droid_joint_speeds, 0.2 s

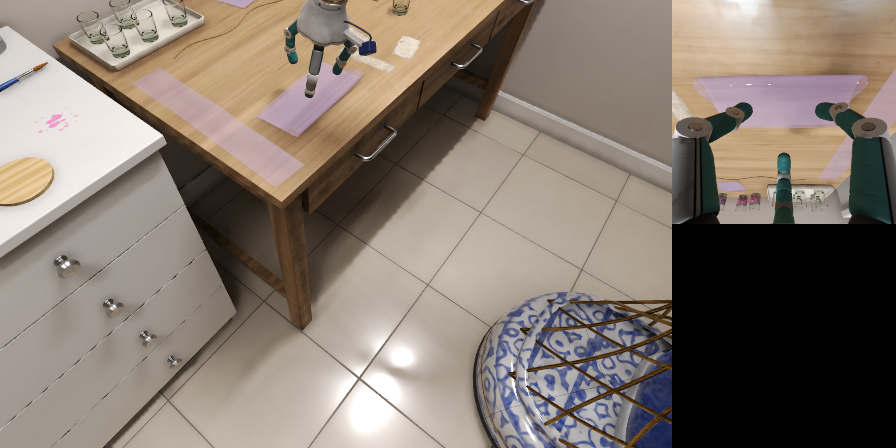R joints 15 21 -30 9 -32 -32 -31, 853 137 816, 23 1 -97, 45 88 12, 81, tips 0 -48 147, 42 24 147, -42 24 147. Torso joints 496. Camera 412 639 1289, 34 -45 -83, -78 -62 2

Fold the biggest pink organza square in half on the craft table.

[-0.08, -0.12, -0.04, 0.13, -0.40, -0.03, -0.26, 0.13, 0.000, -0.084, 0.000, 0.081, 0.042, 0.000, -0.079, 0.042, 0.000, 0.003]
